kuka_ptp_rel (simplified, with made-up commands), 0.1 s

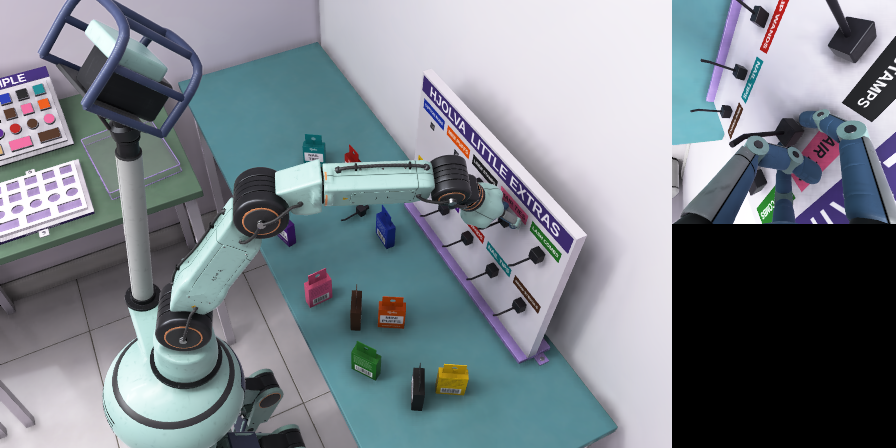R joints 20 16 67 21 51 -25, 641 -159 1168, 62 2 -78, 78 -3 62, 40, tips 0 28 102, 25 14 146, -24 13 148. Torso joints 185. Base. Camera -35 -839 2231, 26 59 -76, 91 -42 -2

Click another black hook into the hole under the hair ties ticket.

PTP_REL {A1 -0.04, A2 0.06, A3 -0.07, A4 -0.06, A5 0.01, A6 0.07}
GRIP(46.1)
SET_index({index_x -2.1, index_y -0.7, index_z 0.3})
SET_middle({middle_x 1.6, middle_y 0.0, middle_z -0.5})
